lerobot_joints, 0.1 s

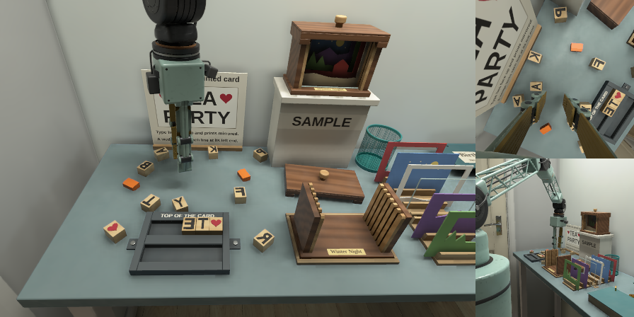R joints 48 63 64 3 53 -70, 716 -728 73, 3 3 -100, -35 94 2, 47. Torso joints 272. Camera 618 -189 471, -6 -80 -60, -100 4 5
{"j1.pos": 47.6, "j2.pos": 63.4, "j3.pos": 64.1, "j4.pos": 3.2, "j5.pos": 52.8, "j6.pos": -69.7, "grip.pos": 27, "t1.pos": 272.4}

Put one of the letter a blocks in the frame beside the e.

{"j1.pos": 48.3, "j2.pos": 67.1, "j3.pos": 55.8, "j4.pos": 1.0, "j5.pos": 56.7, "j6.pos": -74.3, "grip.pos": 27, "t1.pos": 272.4}
